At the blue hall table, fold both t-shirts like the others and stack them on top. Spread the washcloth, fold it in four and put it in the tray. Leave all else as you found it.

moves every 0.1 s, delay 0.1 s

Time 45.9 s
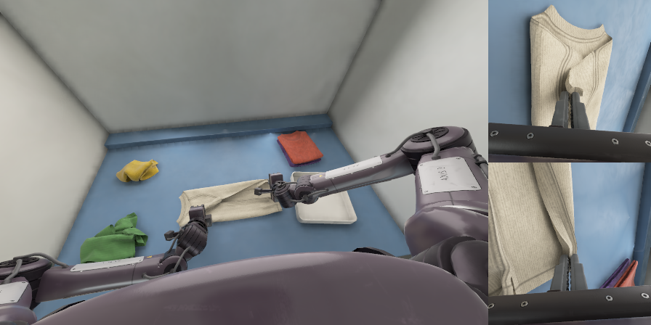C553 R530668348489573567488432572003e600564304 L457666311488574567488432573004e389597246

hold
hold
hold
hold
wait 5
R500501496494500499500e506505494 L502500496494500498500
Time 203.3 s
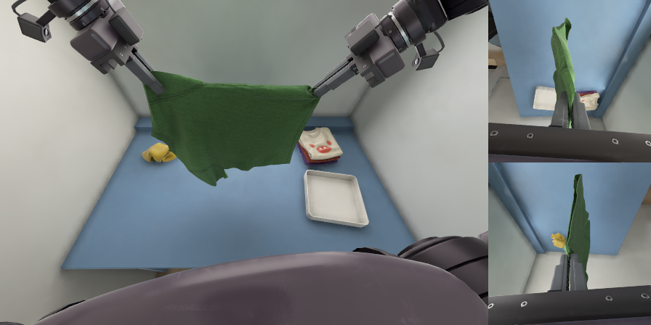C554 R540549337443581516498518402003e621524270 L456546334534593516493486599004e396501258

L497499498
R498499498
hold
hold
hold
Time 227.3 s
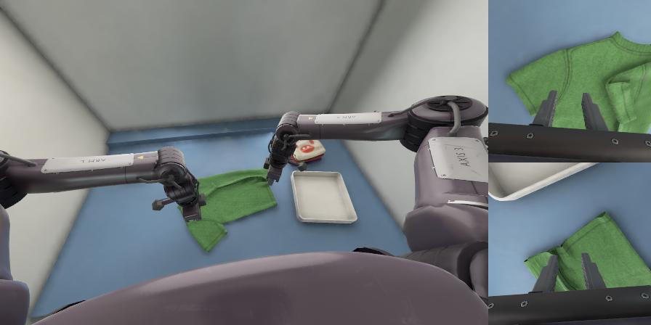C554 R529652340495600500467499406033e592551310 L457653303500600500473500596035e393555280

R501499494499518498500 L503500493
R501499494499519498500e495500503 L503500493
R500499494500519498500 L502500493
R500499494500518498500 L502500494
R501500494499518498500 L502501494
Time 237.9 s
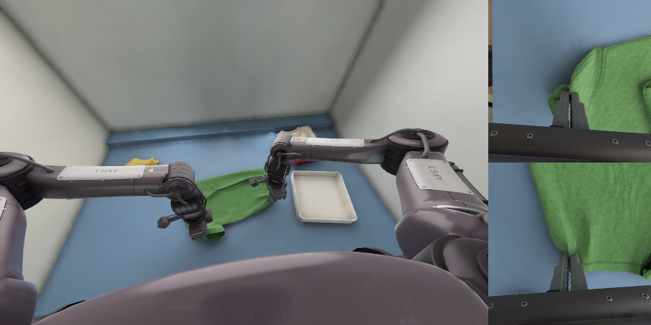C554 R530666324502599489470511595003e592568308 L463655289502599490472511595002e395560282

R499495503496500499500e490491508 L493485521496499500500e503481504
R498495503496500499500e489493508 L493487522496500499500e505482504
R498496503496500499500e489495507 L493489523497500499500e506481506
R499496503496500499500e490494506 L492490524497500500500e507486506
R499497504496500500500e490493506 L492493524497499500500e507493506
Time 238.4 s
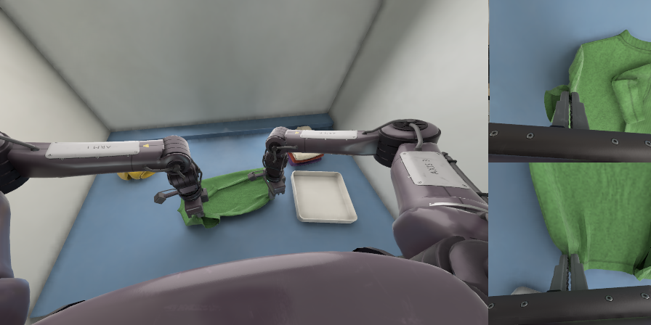C554 R529664326504598481470519593003e587565311 L460648302503598483471517594002e397549284

R499498503496500500500e487494507 L492496524496499499500e510490506
R499498504496500499500e488495506 L492498524496500499500e515489510
R498498504496500499500e487496506 L492499525497500500500e516494511
R498499503496500499500e487496505 L492501525497499500500
R499499503496500499500e485496506 L491502525497499500500
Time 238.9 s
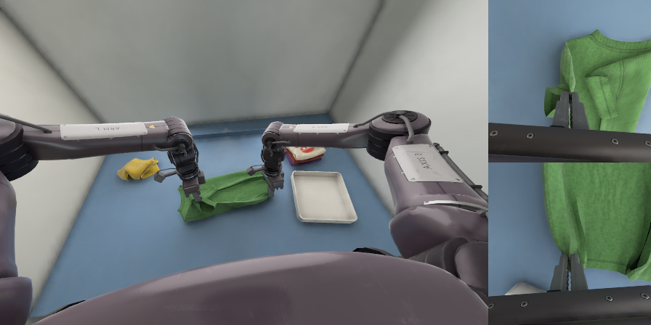C554 R528663329505596474470527592003e582561314 L455646316504597476470524592002e403544288

R499500503496500499500e484497506 L492506523497500500500
R499502503496500499500e484498505 L493510523496500499500
R499503503496500499500e483500505 L493513521496499499500
R499503503495500499500e480499505 L493515520496499500500
R499504502495500499500 L494518516496500500500
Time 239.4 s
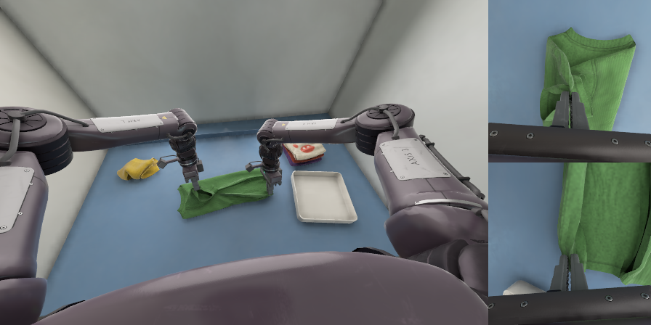C554 R528664331506594466471534589003e575560317 L451651329506595468470532590002e412547294

R499505502495500499500e479502503 L496520513496500500500
R500506500495500499500e479504503 L497524508496499500500
R500505500496500500500e480502504 L498524505496499499500
R500503499497500500500e485502502 L499515502
Re491502501
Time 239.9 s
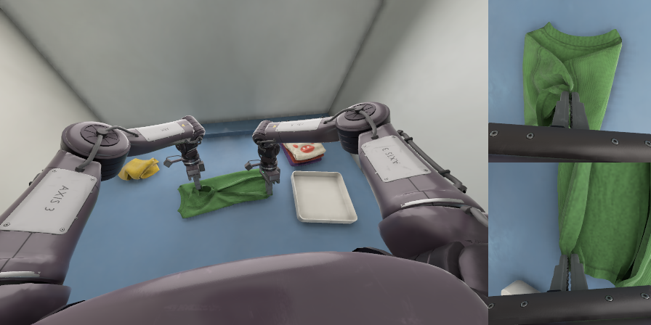C554 R527667332507590457471543586003e566560318 L449664335507591460469540586002e429559298

hold
hold
hold
L500499498499500500500
hold
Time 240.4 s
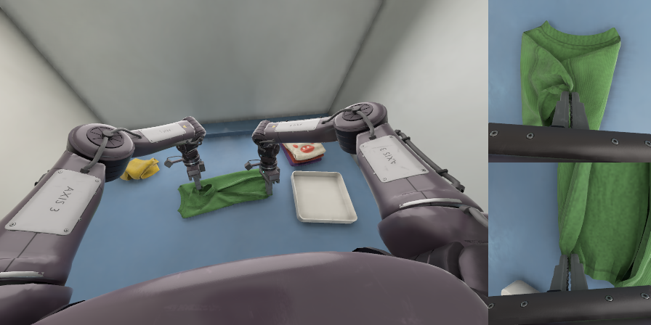C554 R527668332507590457471543586003e564560318 L449664335507592460469540586002e431560299

hold
R500499498500500500521 L499499497500500500540
L499499497500500500540
L499499497500500500540
L499499497500500500540
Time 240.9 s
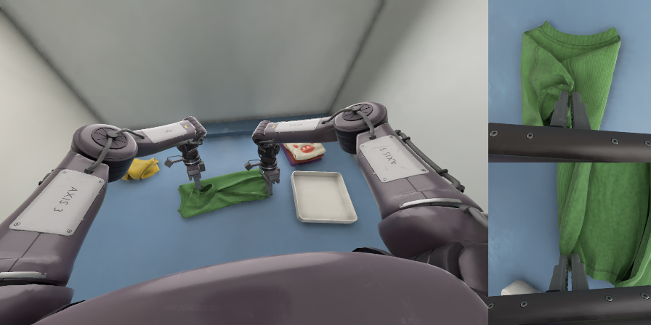C554 R527667332507590457471543585012e565560318 L449664335507591460469540586012e432560299

L500499497500500500527
L500499498
R500500499
hold
hold
hold
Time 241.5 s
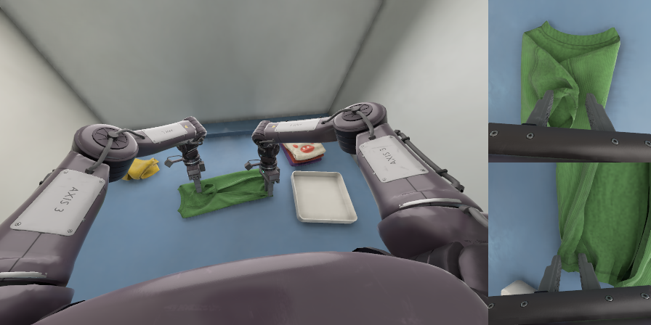C554 R527668332507590457471543585024e564560318 L449664335507591460470541586046e432560299

hold
hold
L499499496
hold
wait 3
R499499499505500500500 L502500495506500502500
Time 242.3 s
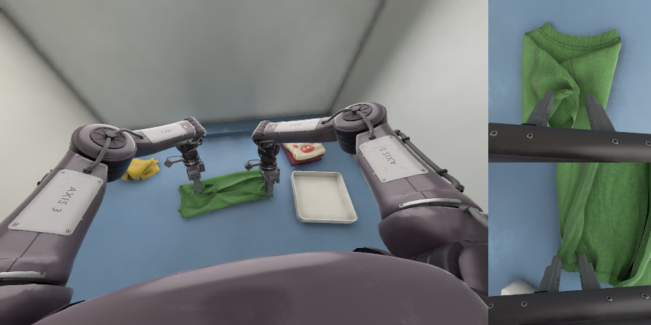C554 R527668332507590457471543585024e564560318 L449664335507591460470541586046e431560299

R498498501510499501500 L504500494513500503500
R498497502511499502500 L504499496516500502500
R498498502511500502500 L503499499515500502500
R498500503513500502500 L502499503514500502500
R499500505514500503500 L501500506512500501500
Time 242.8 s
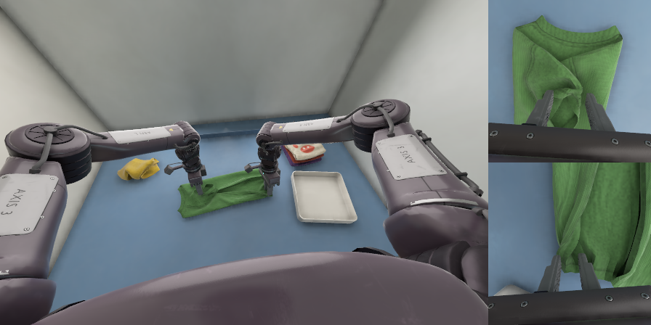C554 R527667334505596474470527592024e573558318 L450664334503598482468518593046e415556295

R499500506514500503500 L499500509510500501500
R498500506515500502500 L497500512509500502500
R498500507515500502500 L496500513509500502500
R498499507515500503500 L495500514509500501500
R498499508514500503500 L495500515508500501500
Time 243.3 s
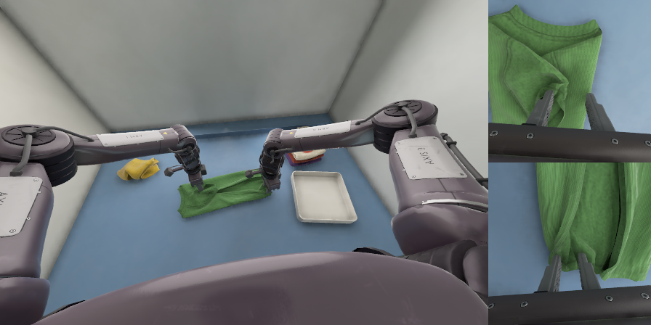C554 R525668337500600501469499595024e582556315 L449665341499600501468499595046e410554292

R497499508514500502500 L495500516507500501500
R497499510514500502500 L495500517506500501500
R496499511514500503500 L495500517506500501500e506498503
R497499509512501502500 L496500514505501501500e506499503
R498498506509501502500 L497498510504501501500
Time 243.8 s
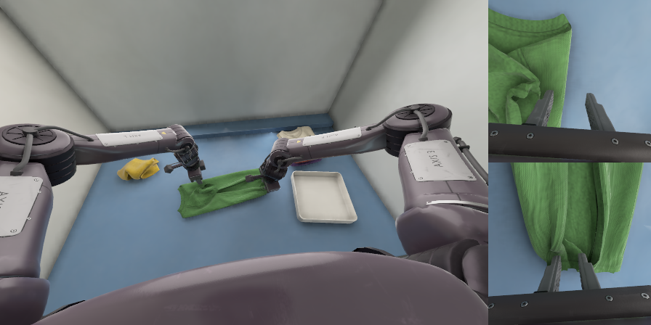C554 R524667343495596527470473591024e587557312 L446665350497599513468487594046e410554292

R499497503504502501500 L499498505502502500500
R501495500499503500500 L500496502501503500500
R501492499497503500500 L501492500500503501500
R502489499496503501500 L501490500500504501500
R502486499496503501500 L503487500500504500500
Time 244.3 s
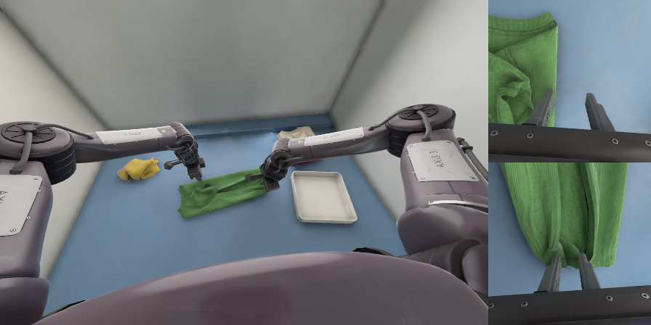C554 R524665344496596529474471592024e588557312 L446663353497599515473485595046e410553293

R503483499496503500500e500490501 L503484500500504500500
R503481498496504500500e499488501 L503482499500504501500
R503478499496504500500 L502480499500503501500
R504476499496503500500 L503478500500503500500
R505476500497503500500 L503478500500504500500
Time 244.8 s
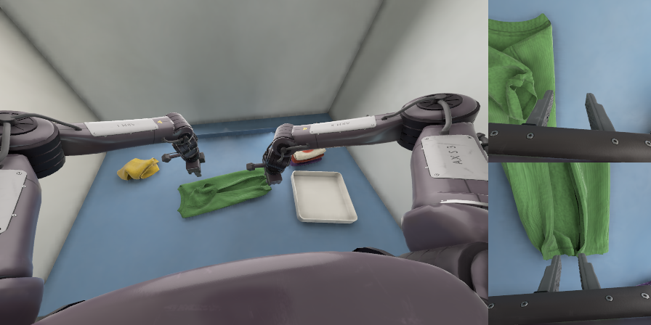C554 R525654344497597522481477596024e590551311 L448653353497599515480484597046e409548292

R503485499498502500500 L503486499
hold
hold
hold
R500499499
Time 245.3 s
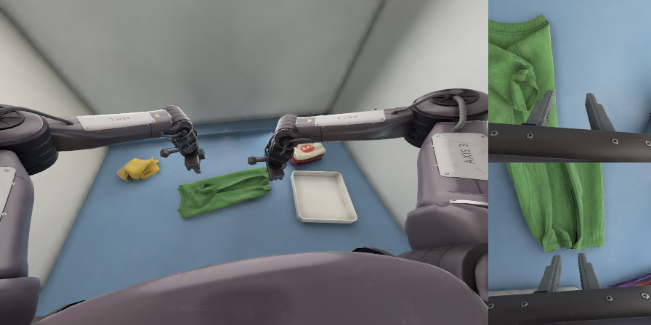C554 R526649345497598520483480596024e592548310 L449649354498599515483484597046e409545292

hold
L500499499
L500499500
hold
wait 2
B502500495
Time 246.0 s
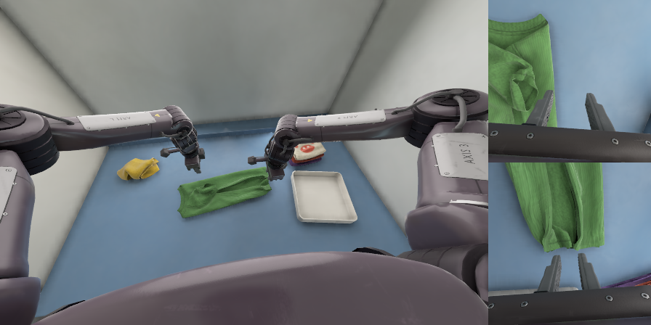C554 R527649345497598520483480596024e592548310 L449649354498599515483484597046e409545292

B507501482
L500500500 B513502465
B519502450
B523502441
B523502440
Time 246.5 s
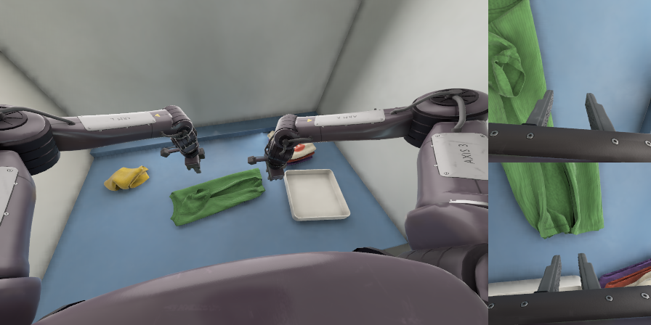C553 R527649345497598520483480596024e592548312 L449649355498599516483484597046e410545293

B521502446
B516501458
B509501475
R499498497
L498498497500500500500
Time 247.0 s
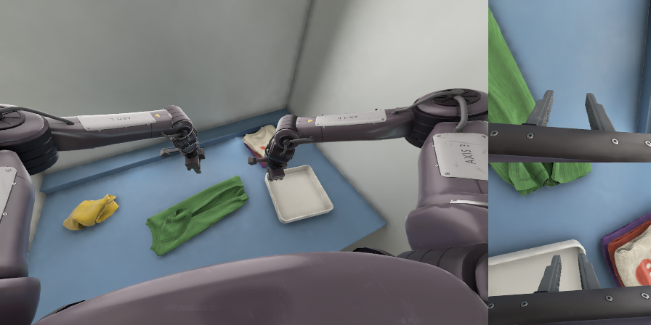C554 R526649344497598520483480596024e592548309 L449649353497599515483485597046e409544291

hold
hold
hold
hold
hold
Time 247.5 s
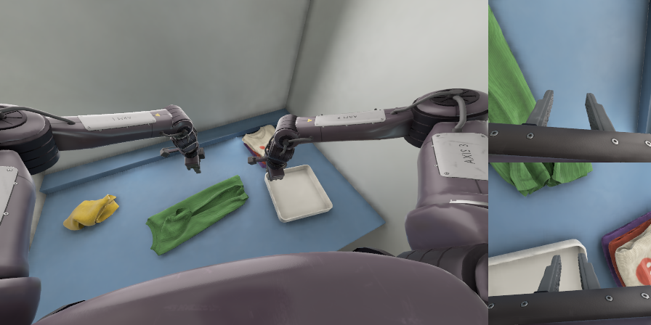C554 R526649345497598520483480596024e592548311 L448649354497599515483485597046e409545292

hold
hold
hold
R495499493500506502516 L505500499499506501497
R490500487499513503500 L510500499498513501500
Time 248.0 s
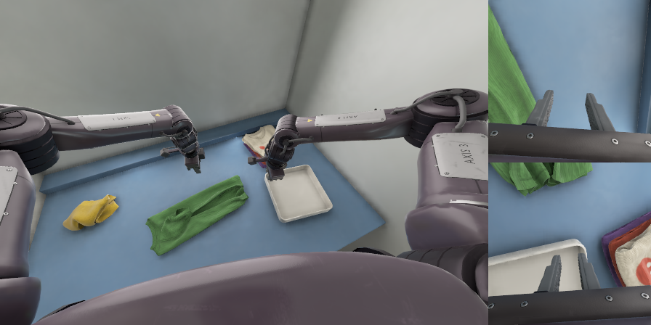C554 R526649345497598520483480596024e592548311 L449649354497599515483485597046e409545292

R489500485498515504500 L512499499498515501500
R488499486499515504500 L512499499498515501500
R487500487499515504500 L512500499498515502500
R487500488499514504500 L513500498497516502497
R488500488499514504500 L513499498497515501500
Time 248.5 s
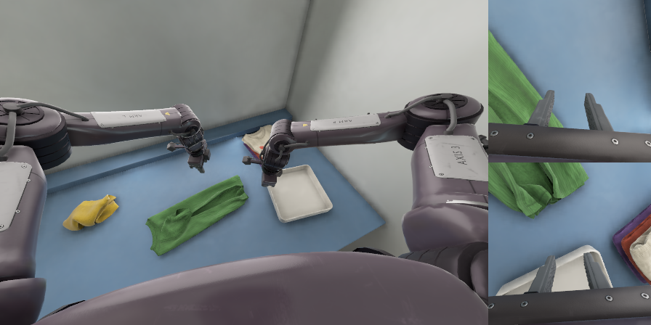C554 R520649338495598519511482598040e590551311 L455649354498599511510489599043e415544295

R488500488499515504500 L513499498498515501500
R487500489499515504500 L514500498498515501500
R487501490498514504500e492504504 L514500498498515502500
R488501491498514504500e492502504 L514500497498515502500
R488500491499515504500 L514500497498515501500
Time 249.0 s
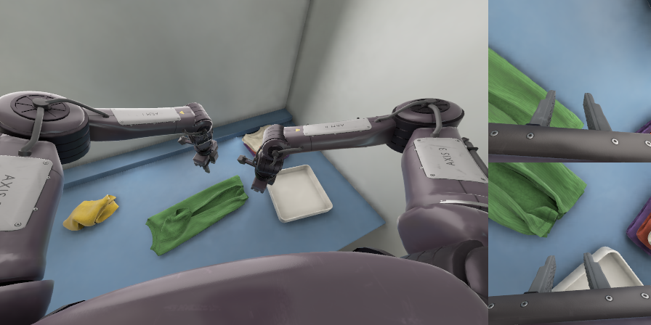C554 R514650332493598518538486591040e587554313 L463649354498600507539494592040e423543298

R488500490499515503500 L515501496498515500500
R488501491499515503500 L515502497498515500500e520499504
R487503492499515503500 L515503496497515499500
R487504494499515503500 L516504496497516499500
R487505495499515503500 L517506495498515499500e514509503
